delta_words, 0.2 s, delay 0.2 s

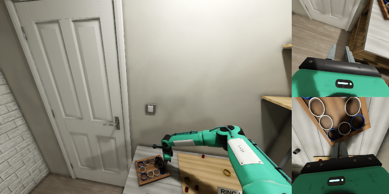R 154 758 571, 0 100 0, 1 0 100, 8. L -328 742 175, -1 73 68, 100 1 1, 30. Base. Camera 1604, 0 35 94, 100 0 0

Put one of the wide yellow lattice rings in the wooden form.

R right 92 down 4 near 55 ccw 1 open 1 L right 1 tipaway 0 B500500500
